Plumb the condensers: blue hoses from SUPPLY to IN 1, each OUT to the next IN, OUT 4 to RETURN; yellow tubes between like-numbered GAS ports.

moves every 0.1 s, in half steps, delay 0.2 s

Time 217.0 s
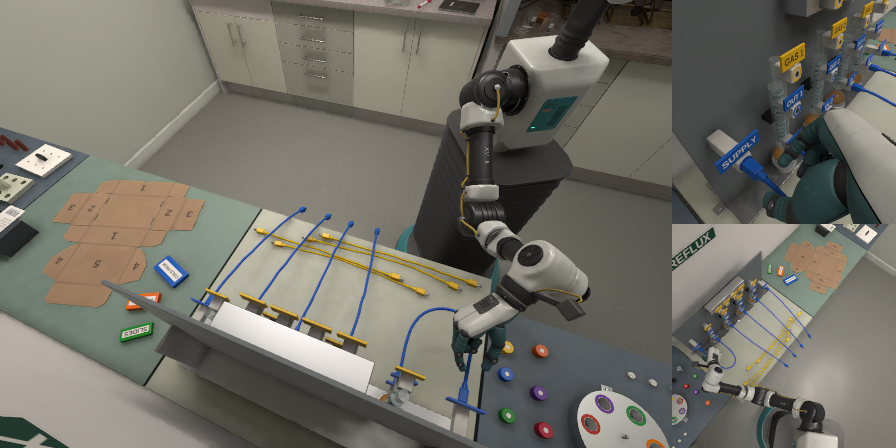C555 R560656278500578437400497496015t515526624i515568625m507543574r490540566l478539559e592670372

R513500519508442512500
R515502520507440514500
R517502521507440514500
R518504523507442514500
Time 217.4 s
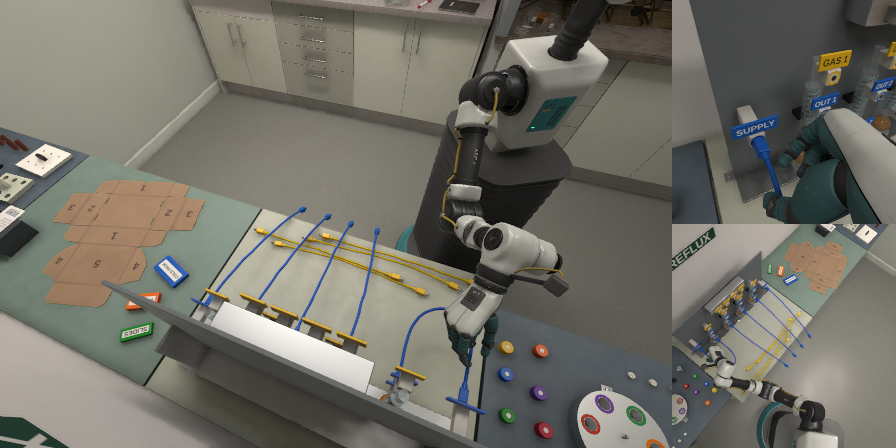C555 R562657282519582447412491454015t515526624i515568625m507543574r490540566l478539559e581675378

R519506526509442515500
R519510530510442513500
R519510532510444513500
R515508531509452510500
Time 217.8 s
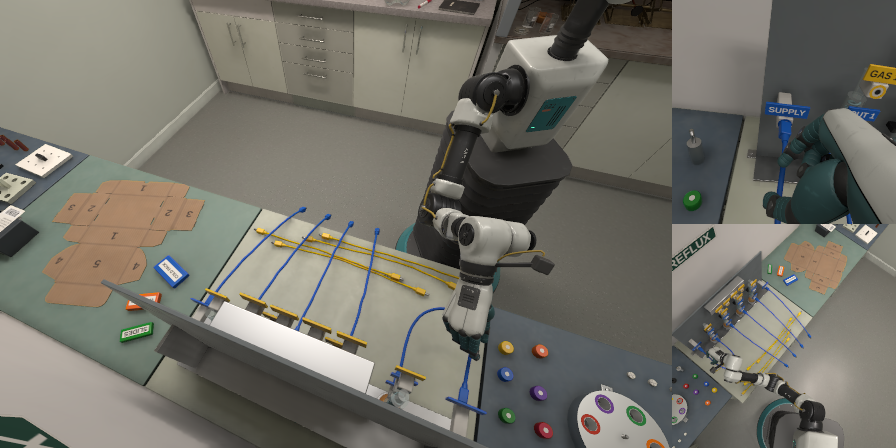C555 R566659287530588463441486420015t515526624i515568625m507543574r490540566l478539559e568676383

R513506525506464507500
R510504517505476504500
R507500510503486503500
hold
